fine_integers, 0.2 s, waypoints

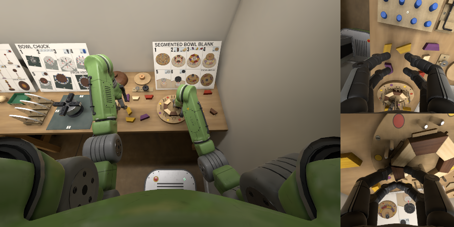R 536 -75 49, 39 -2 -92, 14 99 4, 19, tips 18 -16 147, 18 19 147, -18 4 143, -18 -7 143. L 488 265 134, 0 -1 -100, 99 16 0, 28, tips 18 22 146, 18 -22 146, -18 -21 146, -18 21 147. Base. Head 0 60. Camera 98 1 707, 50 0 -87, 0 -100 0
53563,-7485,4923,1964,27300,124,1901,1846,-1575,14691,1842,1926,14719,-1842,423,14312,-1842,-734,14342,48774,26471,13351,20276,23860,-129,2752,1833,2198,14644,1842,-2154,14625,-1842,-2125,14615,-1842,2143,14664,0,0,0,-1,10515

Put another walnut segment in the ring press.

53611,-7508,4894,1964,27306,110,1940,1846,-1661,14689,1842,2026,14719,-1842,523,14312,-1842,-834,14342,51983,25717,12279,19690,23587,-973,3586,1833,2616,14643,1842,-2596,14621,-1842,-2638,14609,-1842,2588,14661,-1,13,-1,-5,10514
